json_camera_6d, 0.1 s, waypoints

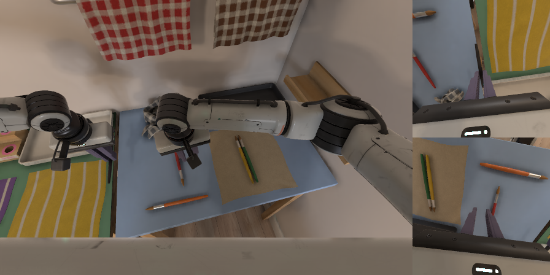R -53 58 584, 3 40 91, -96 26 -8, 27. L -306 60 577, -4 42 91, -98 18 -13, 11. Base. Head 0 56. Camera 574, 0 -56 -83
{"right": {"position": [-0.053, 0.058, 0.584], "rotation": [0.274, 0.877, -0.395, -0.961, 0.263, -0.083], "gripper": 0.027}, "left": {"position": [-0.306, 0.060, 0.577], "rotation": [0.218, 0.889, -0.404, -0.975, 0.182, -0.125], "gripper": 0.011}, "base": [0.000, 0.000, 0.000], "head": [0.000, 0.976]}

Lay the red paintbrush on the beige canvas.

{"right": {"position": [-0.088, 0.063, 0.589], "rotation": [0.277, 0.879, -0.389, -0.961, 0.240, -0.140], "gripper": 0.027}, "left": {"position": [-0.306, 0.060, 0.577], "rotation": [0.218, 0.889, -0.404, -0.975, 0.182, -0.125], "gripper": 0.006}, "base": [0.000, 0.000, 0.000], "head": [-0.003, 0.973]}
